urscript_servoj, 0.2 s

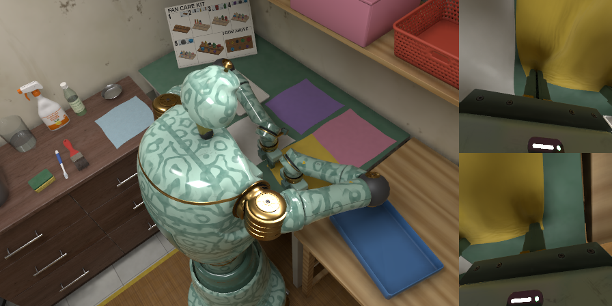R joints 87 23 -115 121 -141 85 -92, 320 -73 14, 1 -1 -100, -14 -99 1, 0. L joints 87 26 -114 118 -138 83 -113, 344 87 14, 0 -1 -100, -13 -99 1, 2. Torso joints 302. Base. Camera -164 -615 1237, 27 56 -79, 80 -59 -14
servoj([1.5108, 0.3962, -2.0091, 2.1076, -2.4596, 1.4897, -1.6004]) # right
rq_move(255) # right
servoj([1.5189, 0.4625, -1.9914, 2.0663, -2.4116, 1.4426, -1.9694]) # left
rq_move(250) # left
set_torso([0.302])
set_base([0.000, 0.000, 0.0000])

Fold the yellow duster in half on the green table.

servoj([1.5379, 0.4049, -1.9950, 2.1327, -2.4349, 1.5029, -1.6059]) # right
servoj([1.5458, 0.4662, -1.9826, 2.0885, -2.3919, 1.4569, -1.9778]) # left
rq_move(252) # left
